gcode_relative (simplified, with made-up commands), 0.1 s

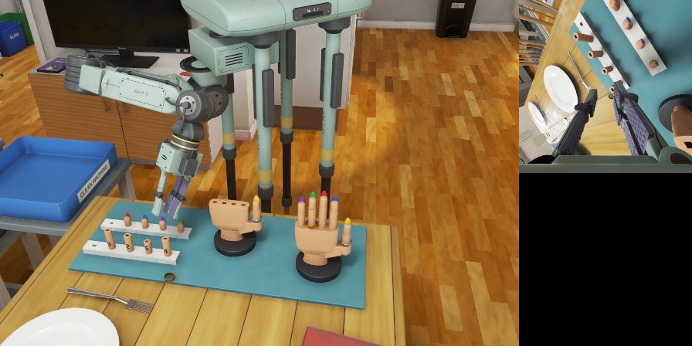R 491 378 954, 47 15 -87, -86 -17 -49, 27. Base. Camera 683 1257 1622, -37 -74 -55, -88 47 -3

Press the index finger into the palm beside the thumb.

G91 G1 X11.8 Y-5.1 Z-5.6 A-8.6 B-2.0 C6.5 S26.8
